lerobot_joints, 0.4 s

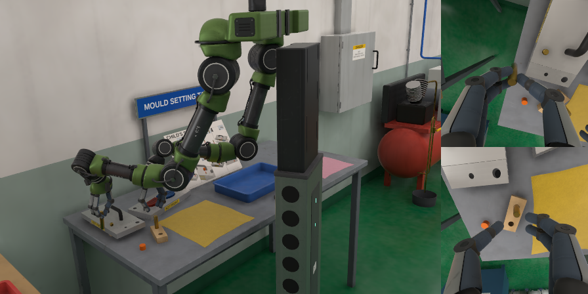R joints -44 12 92 18 -68 153, 431 166 125, 0 0 -100, -34 -94 0, 36, tips 0 -27 146, 12 26 146, -12 26 146. L joints 15 20 82 36 -112 74, 577 300 131, 7 7 -99, -18 -98 -8, 5, tips 0 11 145, 12 -11 147, -12 -10 146. Torso joints 769. Base. Camera -490 1416 833, 42 -86 -30, -90 -42 -5
{"right_j1.pos": -44.5, "right_j2.pos": 11.8, "right_j3.pos": 92.3, "right_j4.pos": 17.5, "right_j5.pos": -67.8, "right_j6.pos": 153.2, "right_grip.pos": 28, "right_thumb_x.pos": 0.0, "right_thumb_y.pos": -27.1, "right_thumb_z.pos": 145.5, "right_index_x.pos": 11.5, "right_index_y.pos": 25.7, "right_index_z.pos": 146.3, "right_middle_x.pos": -11.5, "right_middle_y.pos": 25.9, "right_middle_z.pos": 146.5, "left_j1.pos": 15.0, "left_j2.pos": 20.3, "left_j3.pos": 82.4, "left_j4.pos": 35.7, "left_j5.pos": -112.1, "left_j6.pos": 74.4, "left_grip.pos": 4, "left_thumb_x.pos": 0.0, "left_thumb_y.pos": 11.4, "left_thumb_z.pos": 145.0, "left_index_x.pos": 11.5, "left_index_y.pos": -11.4, "left_index_z.pos": 146.6, "left_middle_x.pos": -11.5, "left_middle_y.pos": -9.9, "left_middle_z.pos": 146.5, "t1.pos": 769.1, "forward.pos": 0.0, "left.pos": 0.0, "turn_left.pos": 0.0}

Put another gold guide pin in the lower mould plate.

{"right_j1.pos": -44.4, "right_j2.pos": 11.8, "right_j3.pos": 92.4, "right_j4.pos": 17.6, "right_j5.pos": -67.7, "right_j6.pos": 153.1, "right_grip.pos": 29, "right_thumb_x.pos": 0.0, "right_thumb_y.pos": -27.7, "right_thumb_z.pos": 145.3, "right_index_x.pos": 11.5, "right_index_y.pos": 25.7, "right_index_z.pos": 146.3, "right_middle_x.pos": -11.5, "right_middle_y.pos": 25.2, "right_middle_z.pos": 146.5, "left_j1.pos": 15.8, "left_j2.pos": 17.0, "left_j3.pos": 90.7, "left_j4.pos": 42.4, "left_j5.pos": -110.2, "left_j6.pos": 93.3, "left_grip.pos": 0, "left_thumb_x.pos": 0.0, "left_thumb_y.pos": 3.6, "left_thumb_z.pos": 142.1, "left_index_x.pos": 11.5, "left_index_y.pos": -4.4, "left_index_z.pos": 143.8, "left_middle_x.pos": -11.5, "left_middle_y.pos": -3.6, "left_middle_z.pos": 144.6, "t1.pos": 769.2, "forward.pos": 0.1, "left.pos": 0.0, "turn_left.pos": 0.0}
